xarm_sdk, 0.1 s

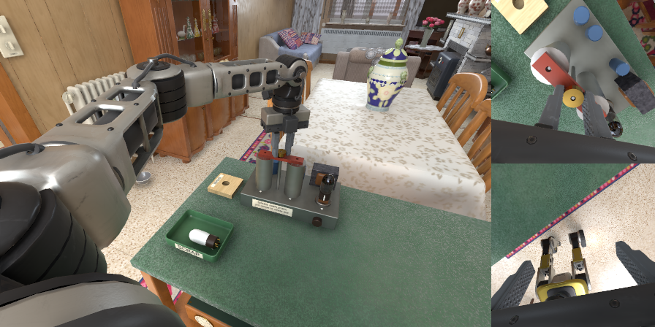R 370 -162 1257, 0 0 -100, 0 -100 0, 110. L 549 378 966, 0 0 -100, 86 -51 0, 26. Base. Head 45 35. Camera 102 63 1302, 57 58 -57, 71 -70 0
right.set_servo_cartesian([369.6, -161.6, 1256.9, 180.0, 0.0, 0.0])
right.set_gripper_position(850)
left.set_servo_cartesian([549.0, 378.0, 966.0, 179.9, 0.0, 59.5])
left.set_gripper_position(200)
base.move(0.0, 0.0, 0.0)
head.move(45.4, 35.0)

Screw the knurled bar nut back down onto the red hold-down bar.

right.set_servo_cartesian([369.7, -161.6, 1257.0, 180.0, 0.0, 0.0])
left.set_servo_cartesian([549.0, 378.0, 965.1, 179.9, 0.0, 40.6])
left.set_gripper_position(108)
base.move(-0.2, 0.0, 0.0)
